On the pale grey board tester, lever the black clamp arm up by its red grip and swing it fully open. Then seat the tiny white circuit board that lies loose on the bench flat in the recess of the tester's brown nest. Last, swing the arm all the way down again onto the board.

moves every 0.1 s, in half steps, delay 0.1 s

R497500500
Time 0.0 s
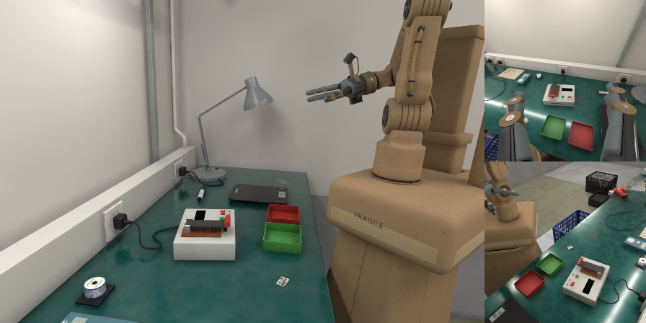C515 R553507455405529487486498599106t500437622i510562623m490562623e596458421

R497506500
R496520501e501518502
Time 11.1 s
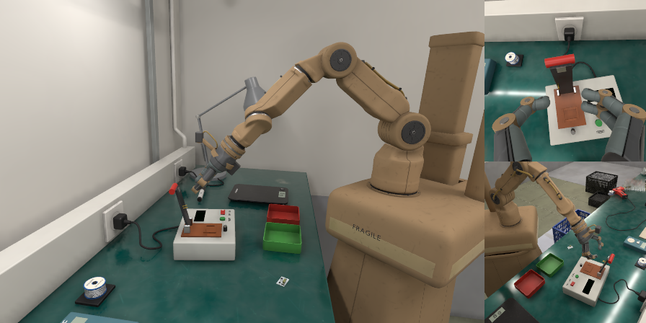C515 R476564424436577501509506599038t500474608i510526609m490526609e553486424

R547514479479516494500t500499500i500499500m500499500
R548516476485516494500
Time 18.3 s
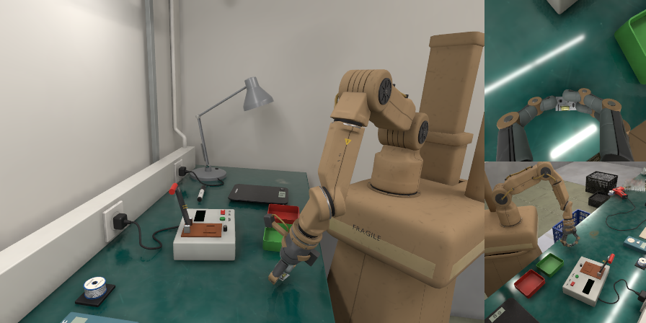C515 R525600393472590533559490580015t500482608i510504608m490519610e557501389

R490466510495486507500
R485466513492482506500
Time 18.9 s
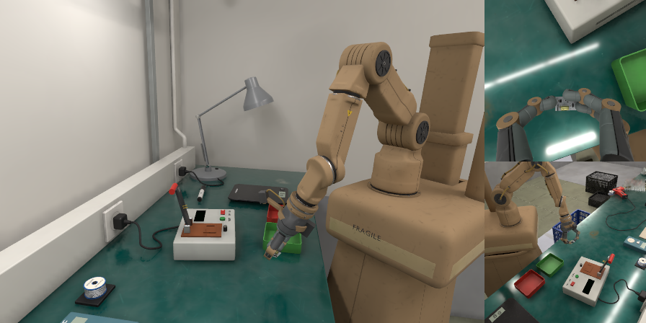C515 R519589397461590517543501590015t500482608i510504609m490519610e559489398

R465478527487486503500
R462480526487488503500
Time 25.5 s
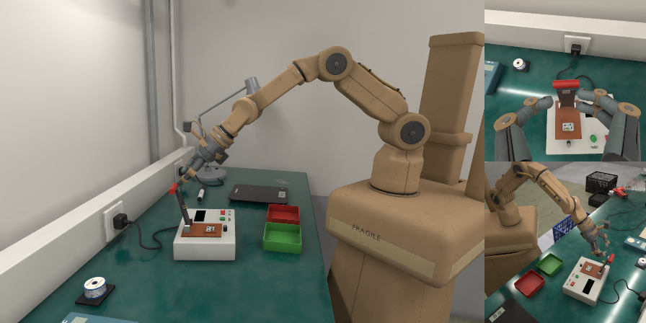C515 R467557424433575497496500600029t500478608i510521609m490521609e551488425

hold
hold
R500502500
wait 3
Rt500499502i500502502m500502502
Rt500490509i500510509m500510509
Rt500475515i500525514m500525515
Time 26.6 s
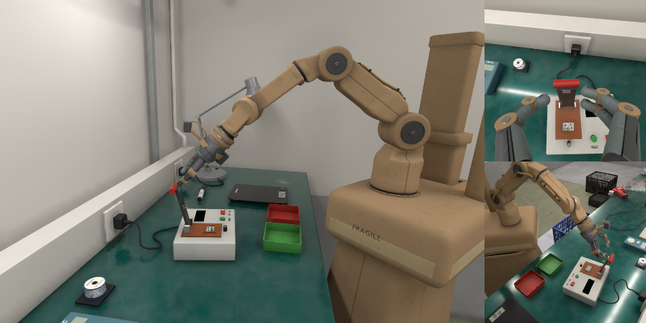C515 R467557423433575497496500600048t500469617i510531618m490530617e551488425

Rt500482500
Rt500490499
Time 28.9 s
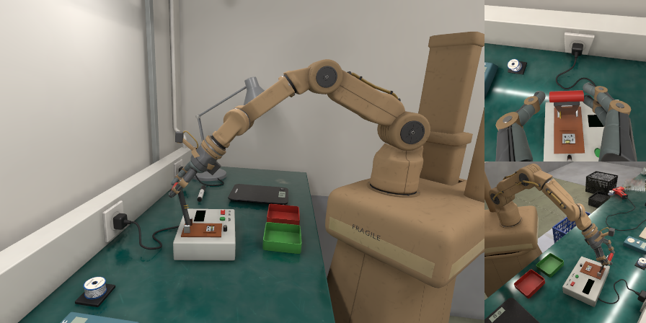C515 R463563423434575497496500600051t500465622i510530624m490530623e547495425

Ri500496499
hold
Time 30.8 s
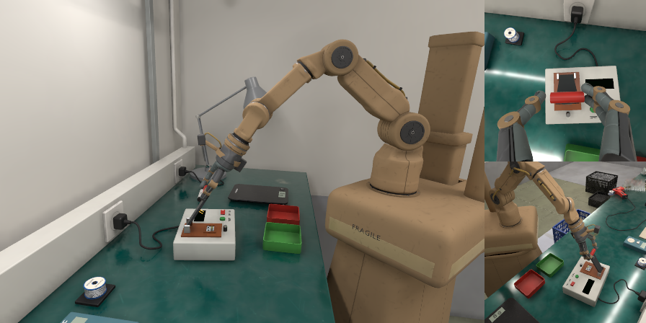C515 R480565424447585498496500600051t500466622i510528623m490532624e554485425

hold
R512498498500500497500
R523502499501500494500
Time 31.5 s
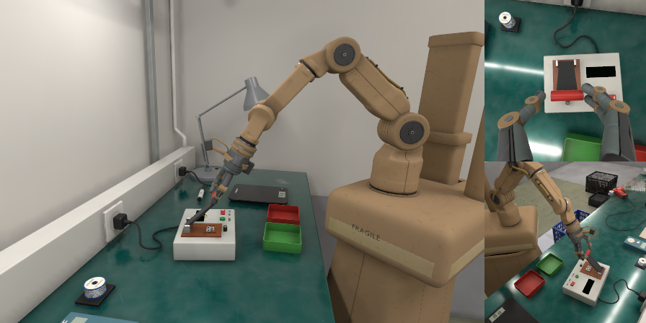C515 R487568424453588497495500600052t500466622i510529623m490534624e555484425

R531534500501500486500
R526538500501502486500
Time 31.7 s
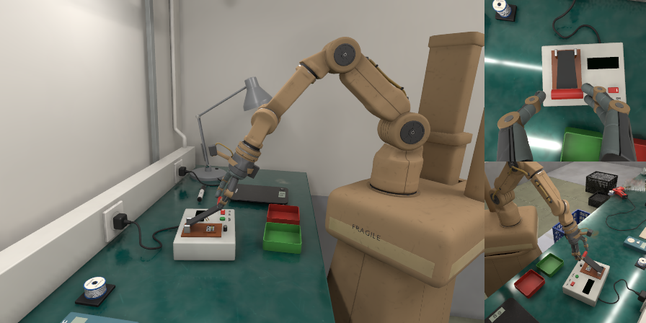C515 R491572424456590498495500600051t500466622i510528623m490533624e555484425

R517536499501500489500
R512534498500500490500t500502500i500499500m500496499
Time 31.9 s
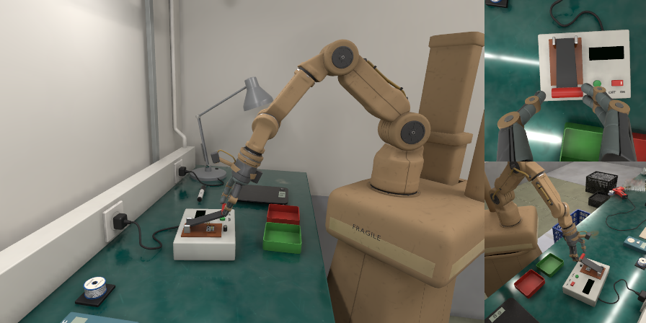C515 R494576424461592498496500600050t500466622i510528623m490531623e554485425

R506530501501500492500i500496500m500494499
R502526499502500493500
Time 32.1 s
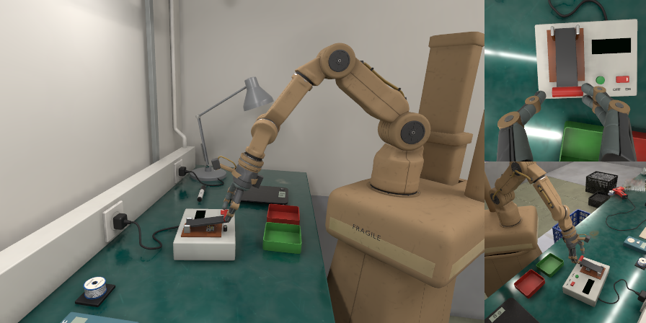C515 R495579424464593498496501600049t500466622i510528623m490530623e552487425

R502522499501500494500t500502500i500503500m500501500
R502518499
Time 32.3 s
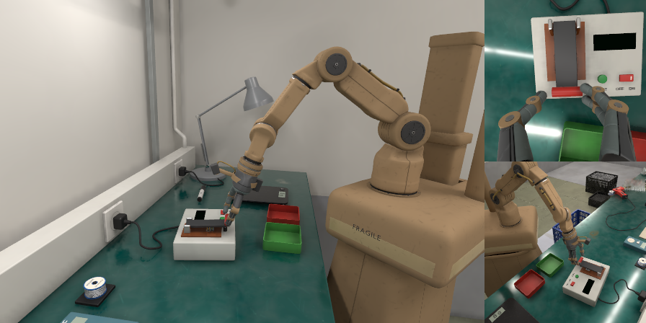C515 R495581424466594499496500600047t500467622i510527623m490530623e551489425

R500516497i500505501
R500510497
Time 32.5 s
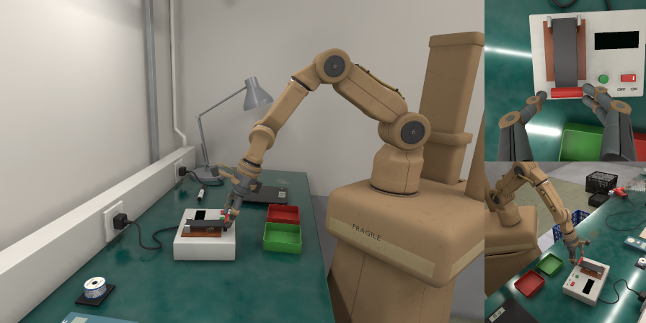C515 R495583424467594499496500600049t500468622i510530623m490531623e550490425

Rt500501500
R500504500
Rt500498500i500504500m500503500
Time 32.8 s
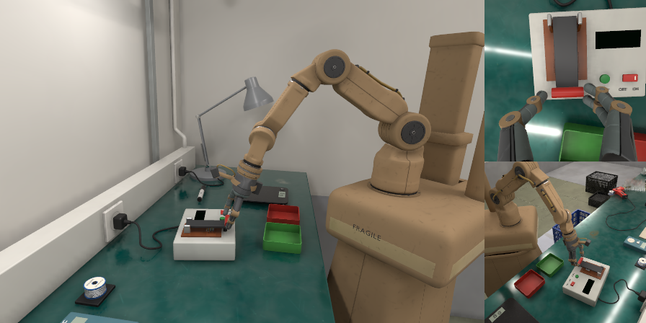C515 R495583424466594499496500600050t500468622i510532623m490531623e549490425

R500498500t500491500i500510500m500510500
R502488499t500487499i500513499m500514499
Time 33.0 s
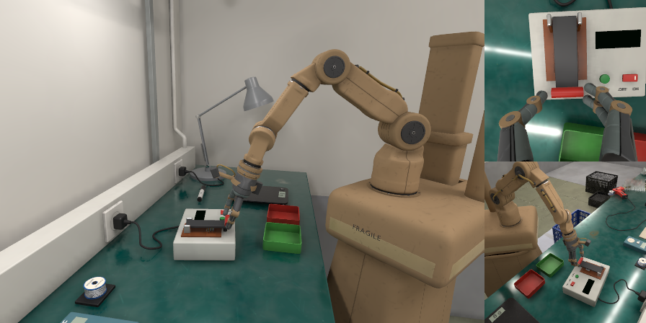C515 R495583424467594499496500600050t500468622i510533623m490531623e550490425

R507470499t500490500m500510500
R514454501t500496500i500503500m500504500
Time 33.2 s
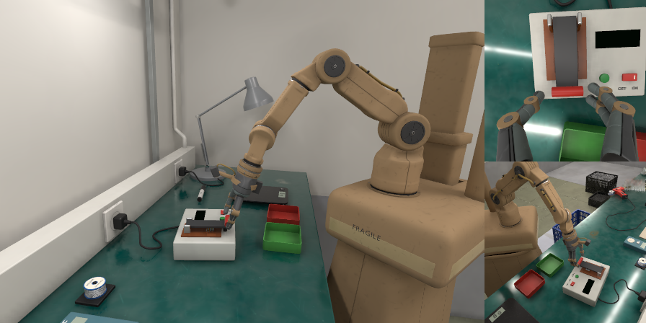C515 R496582424467594499496500600063t500461622i510539623m490538623e550489425

R527436501i500499500
R538426502m500499500
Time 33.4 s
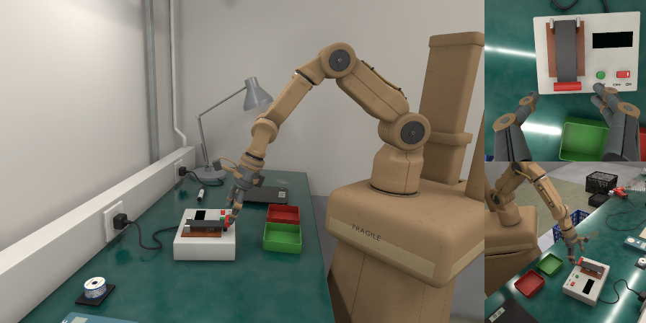C515 R497577424467594499496500600073t500457622i510544623m490543623e553485425

R541436502
R535454502
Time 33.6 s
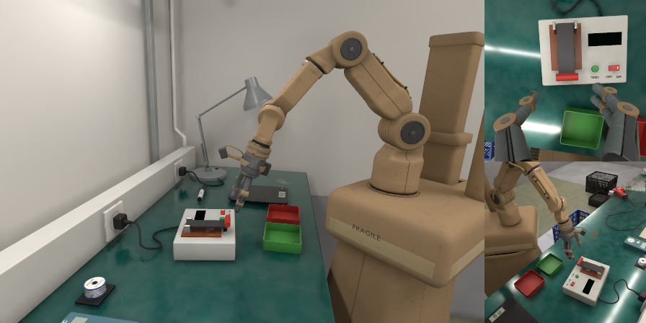C515 R502569424466594498496500600071t500457622i510543623m490543623e560479425

R521476501
hold
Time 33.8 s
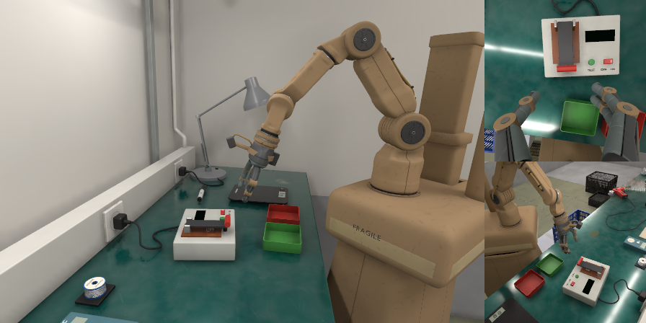C515 R506563425466594498496500600071t500457622i510542623m490542623e565475425

hold
hold
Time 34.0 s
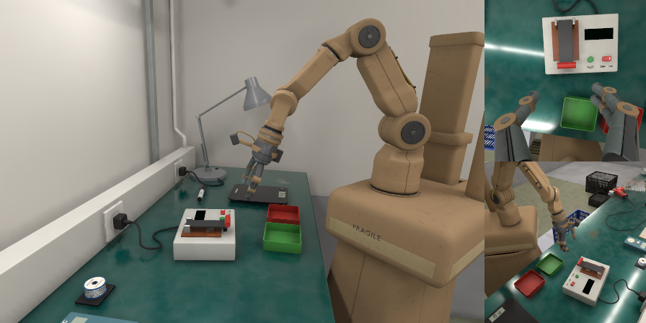C515 R507562425467594498496500600071t500457622i510542623m490542623e566474425

hold
R498500501
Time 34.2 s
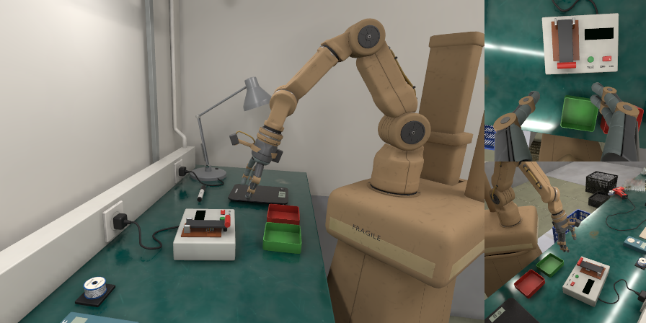C515 R507563425467594498496500600071t500457622i510542623m490542623e566474425

hold
hold
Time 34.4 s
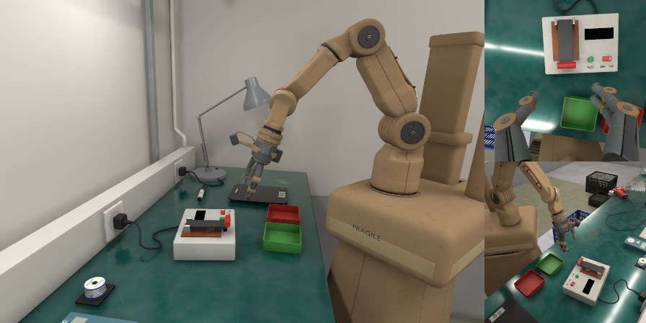C515 R507563425467594498496500600071t500457622i510542623m490542623e566474425

hold
hold
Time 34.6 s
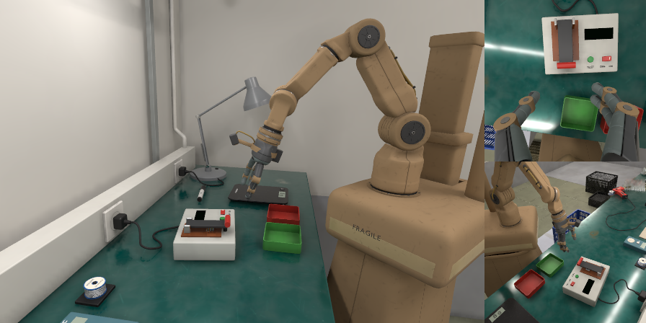C515 R507563425467594498496500600071t500457622i510542623m490542623e566474425

hold
hold
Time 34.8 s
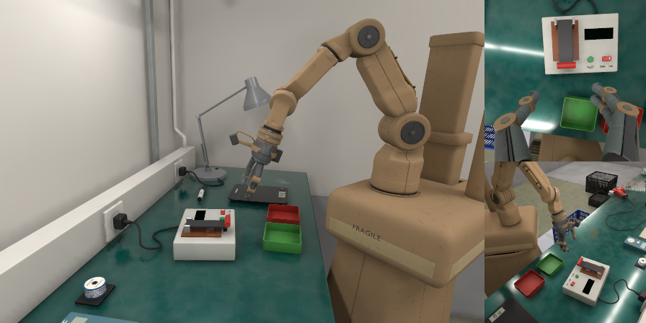C515 R507563425467594498496500600071t500457622i510542623m490542623e566474425

done
